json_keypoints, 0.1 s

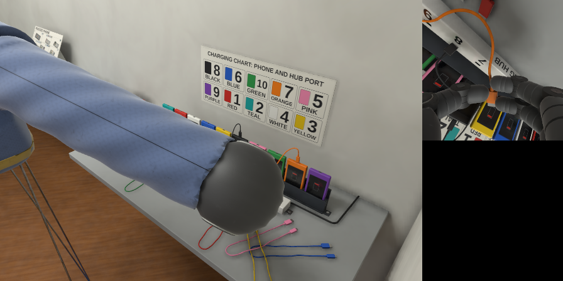R 690 -317 938, 73 24 -64, -58 71 -41, 4, tips 0 -16 159, 15 6 161, -15 14 161. Base. Camera 39 -950 1661, 58 61 -54, 73 -69 1
{"arm": {"points": [601.6, -344.9, 1014.3, 696.6, -325.1, 942.6, 682.6, -308.1, 932.9], "thumb": [0.0, -16.4, 159.3], "index": [15.2, 5.8, 161.1], "middle": [-15.2, 14.5, 160.9]}, "base": [0.0, 0.0, 0.000]}

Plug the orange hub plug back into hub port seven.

{"arm": {"points": [596.0, -346.1, 1000.4, 697.9, -327.7, 939.0, 690.9, -309.2, 936.1], "thumb": [0.0, -4.7, 152.1], "index": [15.2, -4.3, 154.4], "middle": [-15.2, 4.4, 155.3]}}
